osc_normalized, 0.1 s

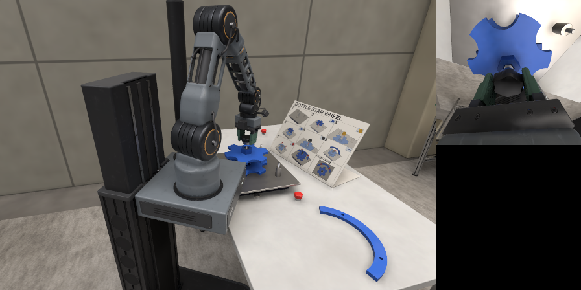R 155 332 192, 0 1 -100, 90 -43 0, 49. Base. Camera 306 -607 607, -26 87 -42, 96 29 0

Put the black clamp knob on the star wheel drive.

[0.000, 0.001, -0.028, 0.000, 0.000, 0.000, 0.12, 0.000, 0.000, 0.000]
